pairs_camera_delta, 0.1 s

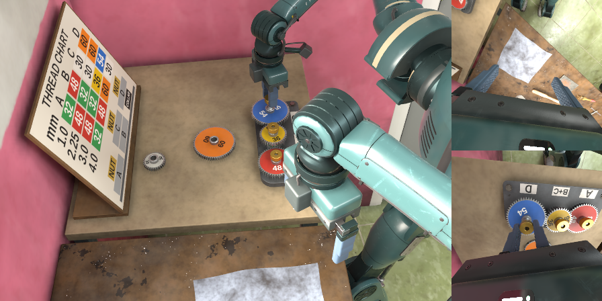R 109 -131 1250, 8 64 76, 33 71 -63, 26. L 129 102 725, 7 64 77, 45 66 -59, 110. Base. Camera 979, -7 -64 -77

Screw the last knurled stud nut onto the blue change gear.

R: position x=+0 y=+1 z=+2 rotation rx=+0.0 ry=+0.1 rz=+0.1 grip=-10
